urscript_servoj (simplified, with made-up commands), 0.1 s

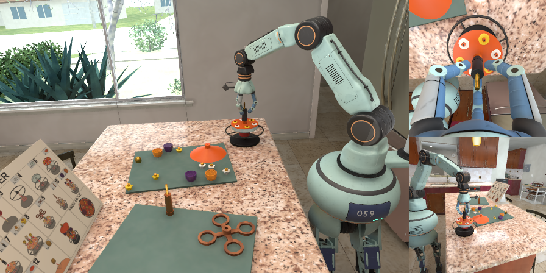R joints 137 36 84 6 64 74, -414 -396 1079, 0 -2 -100, -83 55 -1, 31, tips 0 -24 146, 20 11 146, -20 12 146. Torso joints 302. Base. Camera 962 -527 1590, -91 -4 -42, -2 100 -6
servoj([2.3859, 0.6346, 1.4628, 0.0963, 1.1105, 1.2990])
rq_move(199)
set_thumb([0.000, -0.024, 0.146])
set_index([0.020, 0.011, 0.146])
set_middle([-0.020, 0.012, 0.146])
set_torso([0.302])
set_base([0.000, 0.000, 0.0000])

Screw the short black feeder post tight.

servoj([2.3851, 0.6402, 1.4530, 0.0962, 1.1193, 0.8449])
rq_move(197)
